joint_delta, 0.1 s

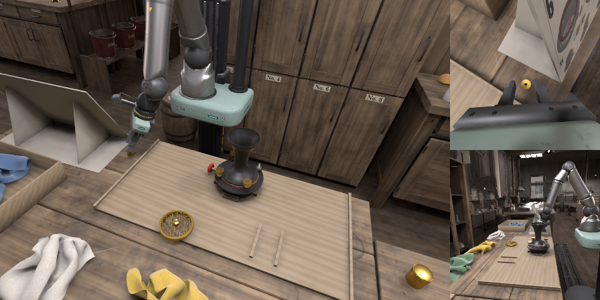R joints -1 24 3 136 -79 24 -48, 448 -57 49, 27 -36 -89, -80 -59 0, 39. Torso joints 539. Camera 1011 462 610, -74 -24 -62, -36 93 6

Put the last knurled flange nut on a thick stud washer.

R499503499499495499505500
